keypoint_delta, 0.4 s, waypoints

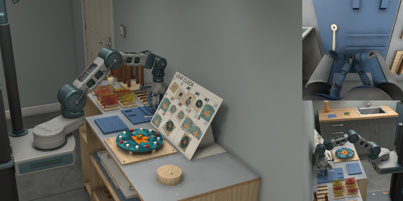R 38 851 1989, 0 100 0, 36 0 93, 25, tips 0 -22 158, 22 0 158, 0 22 158, -21 0 157. Base. Camera 871, 0 38 93, 100 0 0

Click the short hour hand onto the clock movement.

R502490500487499483510501515t500491500i509500500m500510500r486500501 B500500500
